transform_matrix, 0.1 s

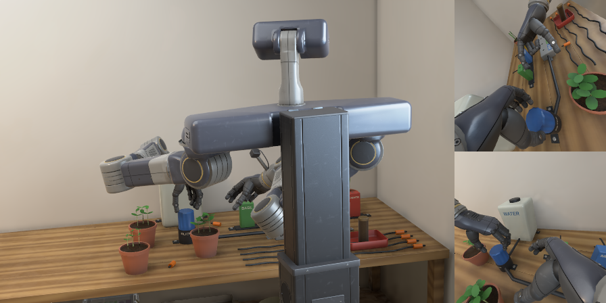R 539 35 139, 5 72 -69, 100 -7 0, 87, tips 15 -4 124, 24 98 125, 6 97 125, -10 40 66, -21 39 60. L 600 180 124, 5 7 -100, -29 95 5, 60, tips 20 -9 125, 22 -82 125, 4 -85 126, -13 -80 122, -28 -84 110. Base. Camera -1425 520 754, 95 -23 -21, -25 -97 -5
right matrix: 0.048 0.997 0.053 0.539 0.691 -0.071 0.719 0.035 0.721 0.002 -0.693 0.139; gripper: 0.087; thumb: 0.015 -0.004 0.124; index: 0.024 0.098 0.125; middle: 0.006 0.097 0.125; ring: -0.010 0.040 0.066; little: -0.021 0.039 0.060
left matrix: -0.955 -0.293 0.046 0.600 -0.289 0.955 0.070 0.180 -0.064 0.053 -0.996 0.124; gripper: 0.060; thumb: 0.020 -0.009 0.125; index: 0.022 -0.082 0.125; middle: 0.004 -0.085 0.126; ring: -0.013 -0.080 0.122; little: -0.028 -0.084 0.110
base: 0.000 0.000 0.000

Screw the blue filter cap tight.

right matrix: 0.048 0.997 0.053 0.538 0.691 -0.071 0.719 0.035 0.721 0.003 -0.692 0.140; middle: 0.006 0.098 0.125; little: -0.022 0.039 0.060
left matrix: -0.939 -0.297 0.176 0.591 -0.291 0.955 0.060 0.183 -0.186 0.005 -0.983 0.163; gripper: 0.086; thumb: 0.016 0.004 0.124; index: 0.022 -0.097 0.125; middle: 0.004 -0.097 0.125; ring: -0.013 -0.097 0.122; little: -0.028 -0.097 0.106
